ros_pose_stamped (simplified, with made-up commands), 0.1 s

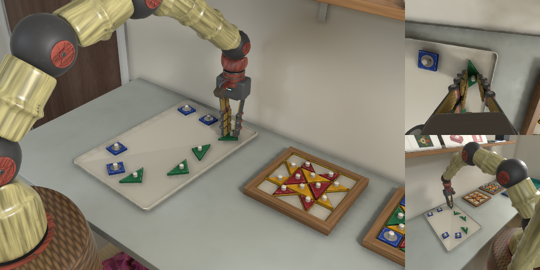R 752 156 36, 1 0 -100, 37 -93 0, 23. Base. Camera -62 -757 832, 51 66 -56, 80 -61 1
pose: {position: {x: 0.7518, y: 0.1565, z: 0.0355}, orientation: {x: 0.982, y: 0.191, z: 0.003, w: 0.001}}
gripper: {position: 0.0235}
base: {forward: 0.0000, left: 0.0000, turn_left: 0.000}

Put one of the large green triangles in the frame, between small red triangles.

pose: {position: {x: 0.7508, y: 0.1549, z: 0.0356}, orientation: {x: 0.982, y: 0.191, z: 0.003, w: 0.001}}
gripper: {position: 0.0085}
base: {forward: 0.0003, left: -0.0001, turn_left: 0.000}
